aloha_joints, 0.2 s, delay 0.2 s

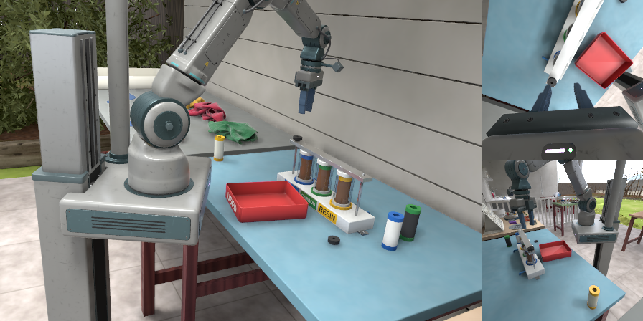R joints -29 31 22 87 -12 65 84, 450 382 283, -1 0 -100, -51 -86 1, 45. Torso joints 544. Base. Camera 240 -913 557, 1 94 -34, 100 1 7
[-0.506, 0.536, 0.384, 1.520, -0.204, 1.138, 1.466, 0.41, 0.544, 0.000, 0.000, 0.000]

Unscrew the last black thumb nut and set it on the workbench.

[-0.631, 0.625, 0.308, 1.465, -0.191, 1.087, 1.796, 0.41, 0.544, 0.000, 0.000, 0.000]
